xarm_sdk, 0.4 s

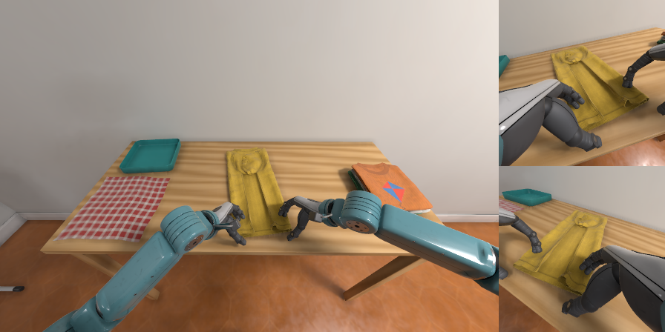R 448 -113 33, -18 49 -86, 98 11 -14, 70, tips 15 4 125, 21 89 125, 4 89 125. L 434 24 33, -6 -51 -86, -98 -11 14, 70, tips 15 -4 125, 21 -89 125, 4 -89 126. Base. Head 0 43. Camera 174 0 529, 73 0 -68, 0 -100 0
right.set_servo_cartesian([447.6, -112.7, 32.8, -170.7, -29.9, 91.8])
right.set_gripper_position(621)
right.move_thumb(15.0, 4.0, 124.7)
right.move_index(21.1, 89.2, 125.3)
right.move_middle(4.1, 89.1, 125.2)
left.set_servo_cartesian([433.8, 24.2, 33.3, 170.9, -29.9, -79.2])
left.set_gripper_position(620)
left.move_thumb(15.0, -3.9, 124.6)
left.move_index(21.0, -88.8, 125.4)
left.move_middle(4.1, -89.1, 125.6)
base.move(0.0, 0.0, 0.0)
head.move(0.1, 43.1)

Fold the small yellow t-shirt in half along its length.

right.set_servo_cartesian([447.5, -112.2, 30.0, -170.7, -29.9, 91.8])
right.set_gripper_position(618)
right.move_thumb(15.1, 4.9, 124.6)
right.move_index(21.0, 88.9, 125.2)
right.move_middle(4.2, 89.1, 125.2)
left.set_servo_cartesian([433.8, 24.3, 30.5, 170.9, -29.9, -79.1])
left.set_gripper_position(621)
left.move_thumb(15.1, -4.0, 124.6)
left.move_index(20.9, -89.0, 125.4)
left.move_middle(4.1, -88.8, 125.6)
base.move(0.1, 0.0, 0.0)
